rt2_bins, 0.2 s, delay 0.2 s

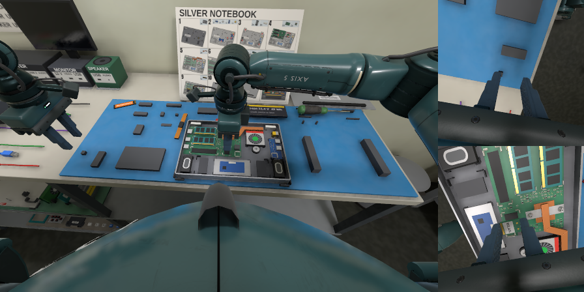R 417 -24 67, 0 1 -100, 100 -6 0, 29. L 398 373 101, 0 -1 -100, -100 7 0, 32. Base. Head 0 52. Camera 105 0 439, 62 0 -78, 0 -100 0

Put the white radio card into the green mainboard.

0 128 128 116 126 126 126 216 128 128 128 128 128 128 181 128 128 128 128 128
